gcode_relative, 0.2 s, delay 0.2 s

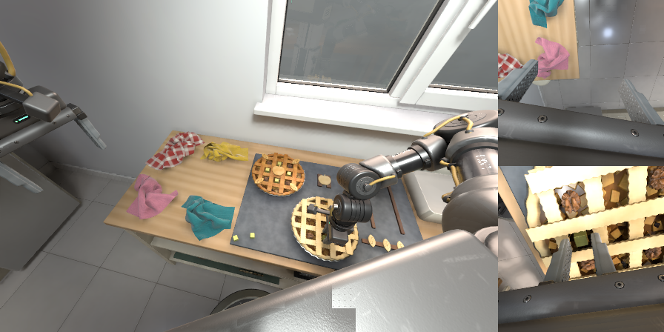R 274 -347 71, 0 0 -100, 88 -48 0, 28. L 438 239 469, 1 0 -100, -70 71 0, 110. Base. Head -16 50. Camera 124 -22 732, 62 -18 -77, -28 -96 0

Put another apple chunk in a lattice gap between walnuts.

T1 G91 G1 X12.0 Y39.4 Z5.5 A0.1 B-0.1 C4.6 S27.7
